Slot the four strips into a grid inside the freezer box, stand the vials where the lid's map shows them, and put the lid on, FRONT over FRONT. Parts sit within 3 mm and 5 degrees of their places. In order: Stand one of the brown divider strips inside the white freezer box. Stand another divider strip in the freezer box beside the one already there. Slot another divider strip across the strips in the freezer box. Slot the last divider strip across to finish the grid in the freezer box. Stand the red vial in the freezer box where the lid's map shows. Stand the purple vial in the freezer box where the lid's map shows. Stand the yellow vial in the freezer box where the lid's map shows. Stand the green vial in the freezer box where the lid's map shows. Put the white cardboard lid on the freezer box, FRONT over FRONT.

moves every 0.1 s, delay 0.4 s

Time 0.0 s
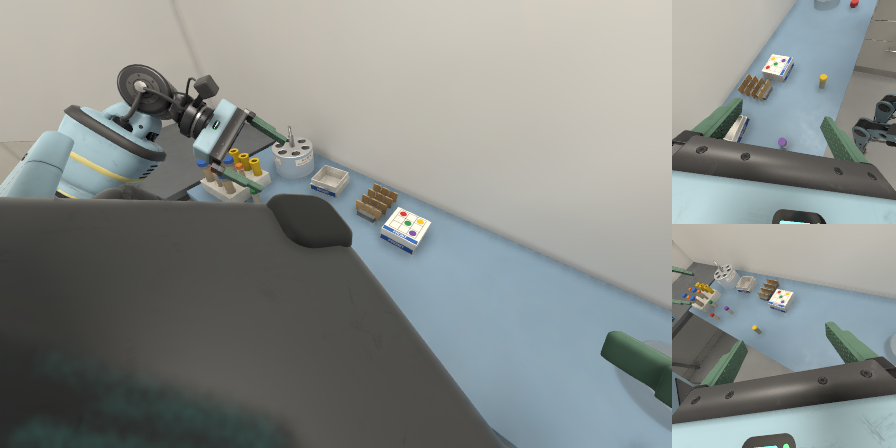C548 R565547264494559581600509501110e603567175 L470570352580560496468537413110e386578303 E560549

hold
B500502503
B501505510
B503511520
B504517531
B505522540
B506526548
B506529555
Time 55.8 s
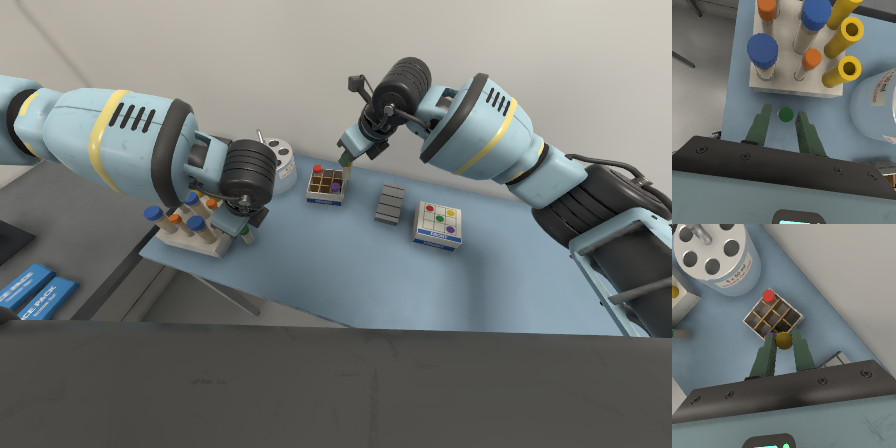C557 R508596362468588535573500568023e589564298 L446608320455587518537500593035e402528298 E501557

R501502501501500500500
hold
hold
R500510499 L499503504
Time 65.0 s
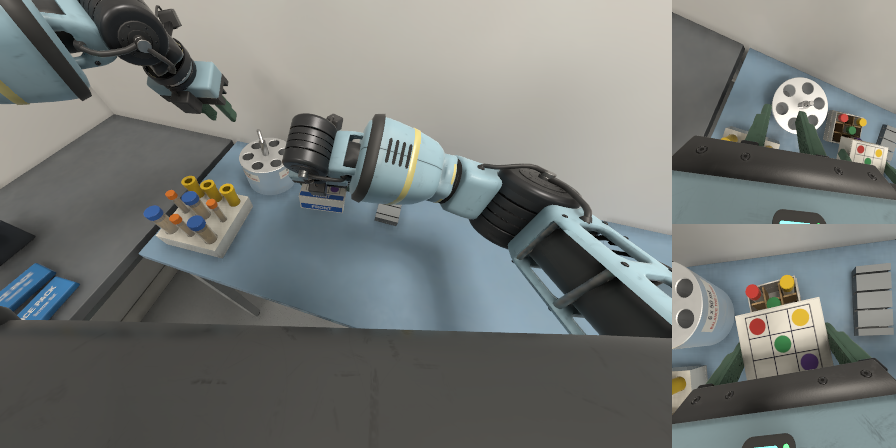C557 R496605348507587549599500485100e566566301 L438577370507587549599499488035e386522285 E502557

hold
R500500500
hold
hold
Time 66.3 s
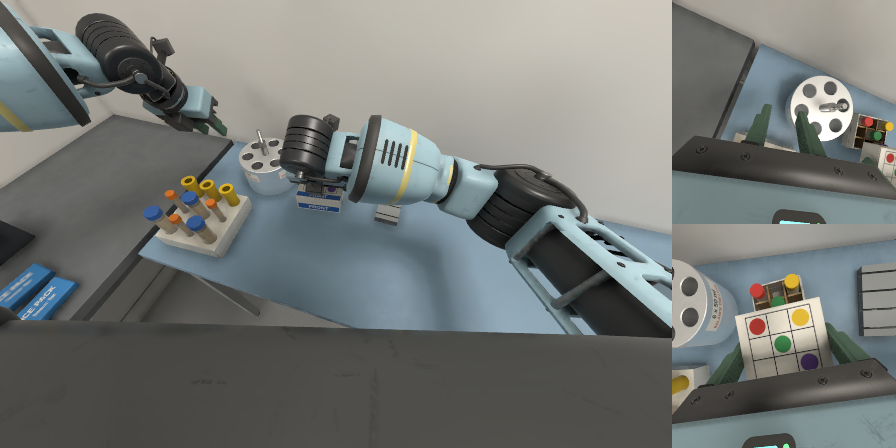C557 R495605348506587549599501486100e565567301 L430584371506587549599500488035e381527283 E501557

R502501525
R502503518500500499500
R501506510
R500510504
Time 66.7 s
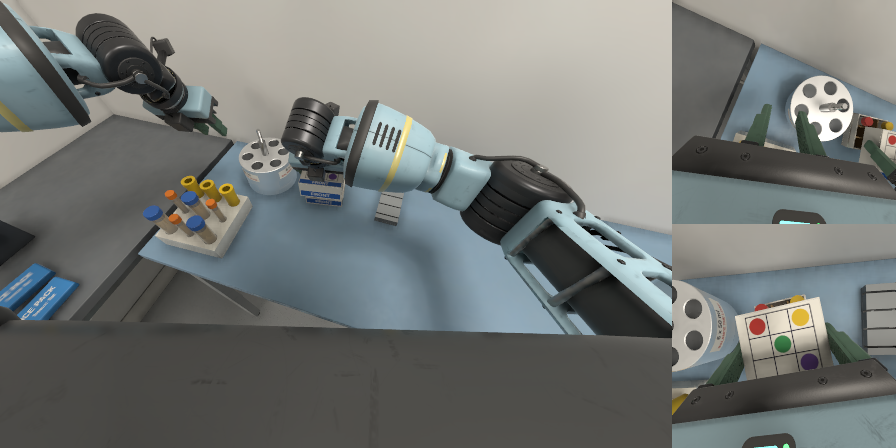C557 R496605359507587548599499486100e562564302 L430585371506587549599500488035e381527283 E501557

R500513501
R500512501
R500507500
R500503499
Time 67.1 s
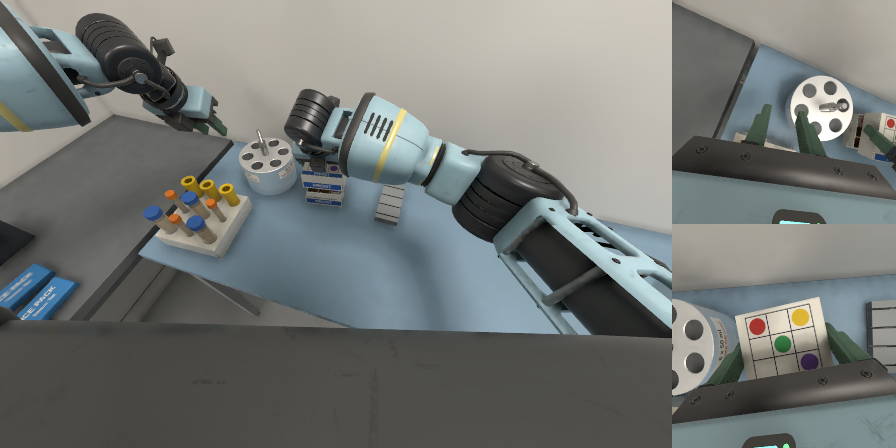C557 R496608366508588548599498486100e558563302 L430584371506587549599500488035e382527283 E501557

hold
hold
R500501500
R500502500500500501500
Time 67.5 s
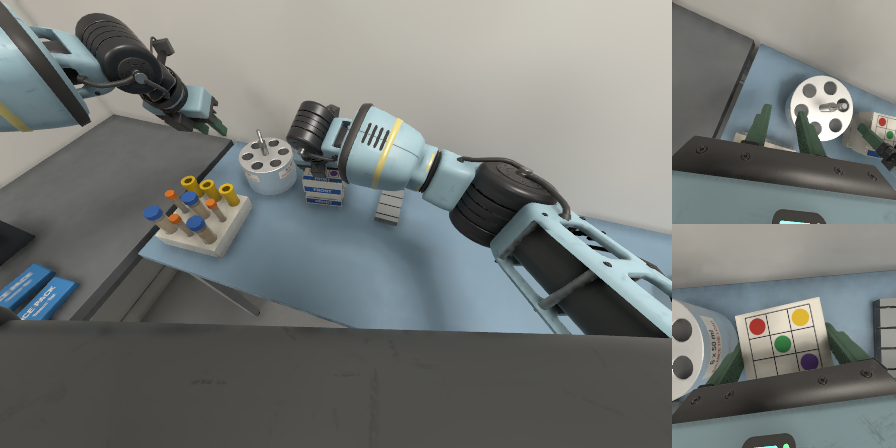C557 R496611366508587548599499486100e558565301 L430584371506587549599500488035e381527283 E501557

R500504500
R501505500
R500508500
R500510500
R499508500
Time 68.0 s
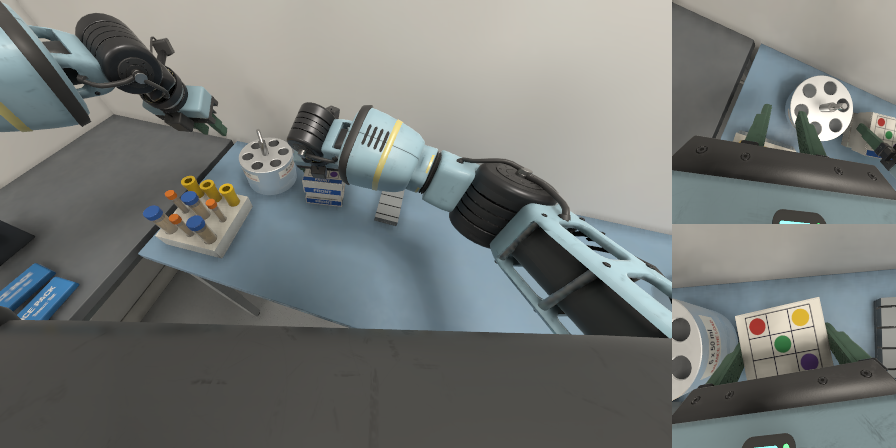C557 R496612366508588548599499486100e558565301 L430584371506587549599500488035e381527283 E501557

R500507500
R500504500
hold
hold
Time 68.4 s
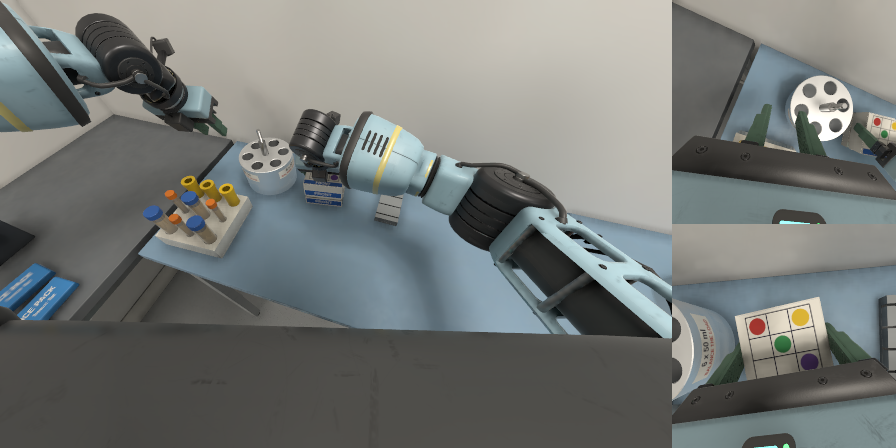C557 R496615366507588548599499486100e559567301 L430584371506587549599500488035e381527283 E501557

R500501500500500500510
hold
hold
hold
hold
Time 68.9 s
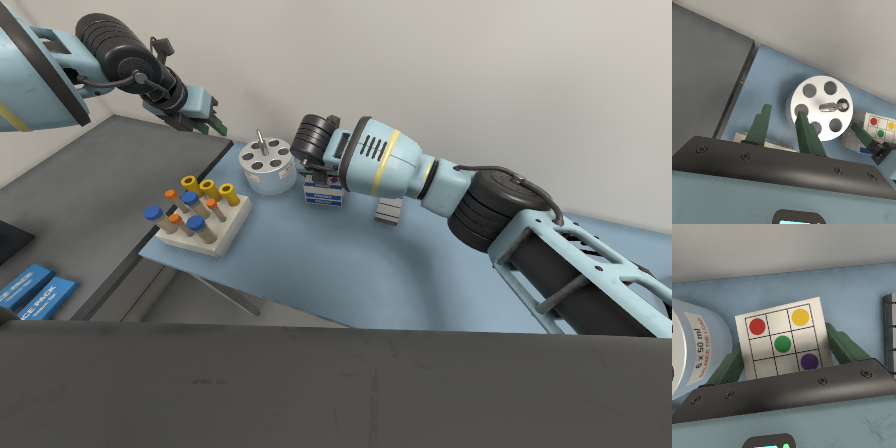C557 R496617366507587548599499486100e558568301 L430584371506587549599500488035e381527283 E501557

hold
R500493500
R500485500
R501475498
R503468493
R508462484
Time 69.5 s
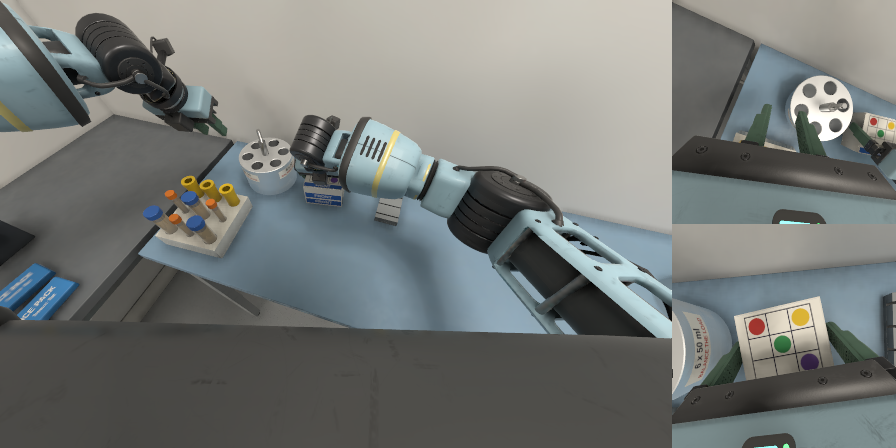C557 R496617366507587548599499486110e558568301 L430584371506587549599500488035e381527283 E501557

R513462476
R512470477
R509481483
R504491491
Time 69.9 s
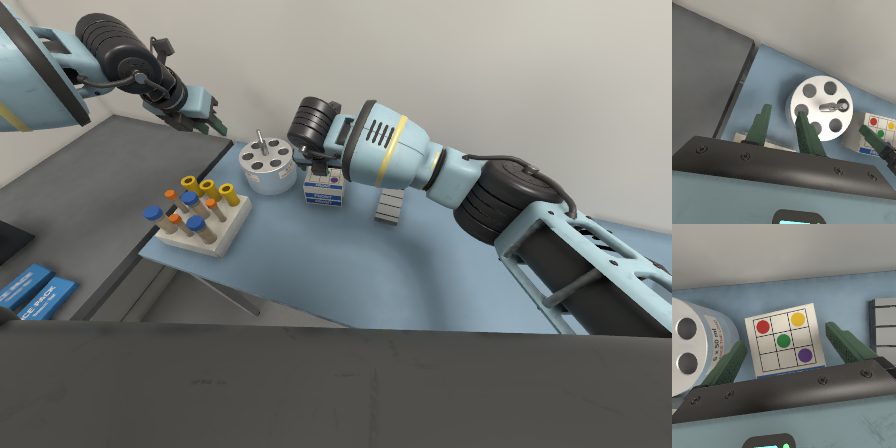C557 R497605364507587548599499486110e562562302 L430584371506587549599500488035e381527283 E501557

R501497497
hold
hold
hold
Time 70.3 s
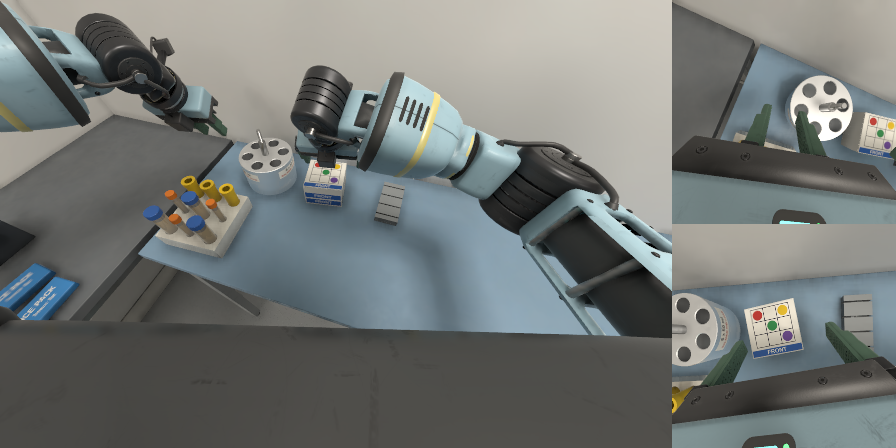C557 R502593355507587548599499486110e568559303 L430584371506587549599500488035e381527283 E501557

hold
hold
hold
hold
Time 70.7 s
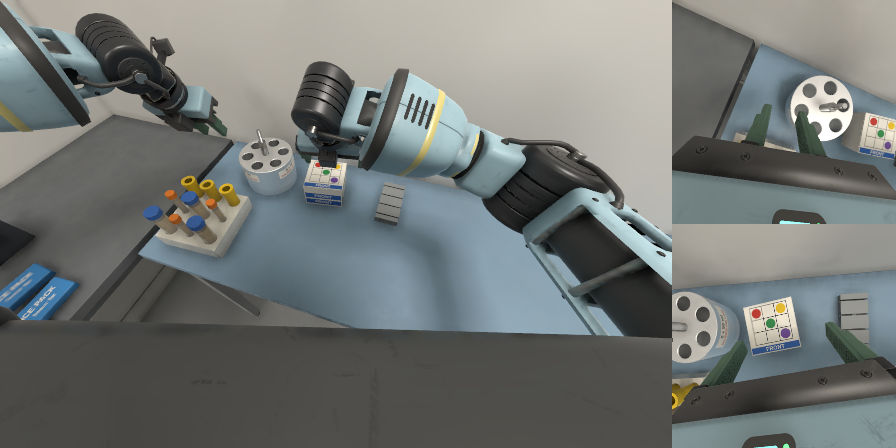C557 R502593355507587548599499486110e568559303 L430584371506587549599500488035e381527283 E501557

hold
hold
hold
hold
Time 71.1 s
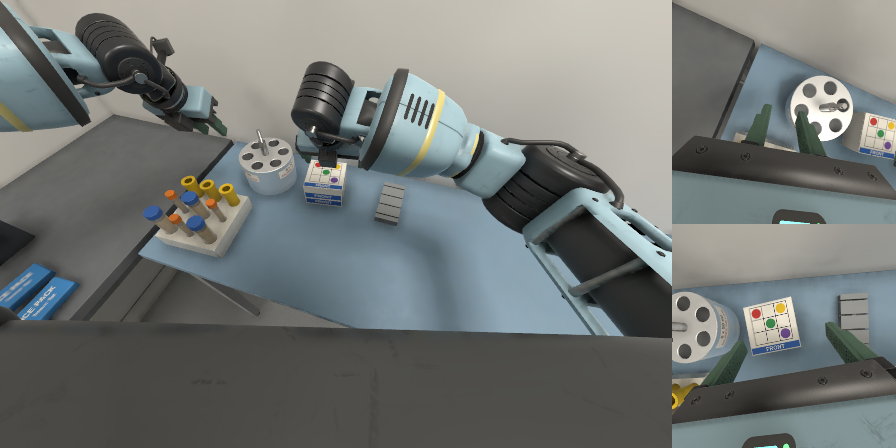C557 R502593355507588548599499486110e568559303 L430584371506587549599500488035e381527283 E501557

done
